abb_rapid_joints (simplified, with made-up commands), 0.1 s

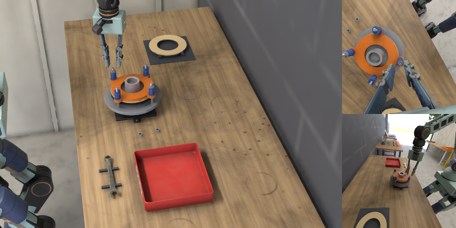R joints 29 19 44 104 -15 63 129, 472 53 163, -1 0 -100, -94 33 0, 25. Torso joints 330. Base. Camera 363 -1563 1231, 14 76 -63, 98 -19 -1
MoveAbsJ [29.4,19.3,43.6,104.3,-14.7,62.6,129.0], v10, fine, tool0;
g_MoveTo 25.5;
Set_torso [329.8];
Set_base [0.0,0.0,0.0];

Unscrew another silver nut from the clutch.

MoveAbsJ [28.6,20.3,43.2,106.0,-15.4,60.3,130.5], v150, fine, tool0;
Set_base [0.2,-0.1,0.0];
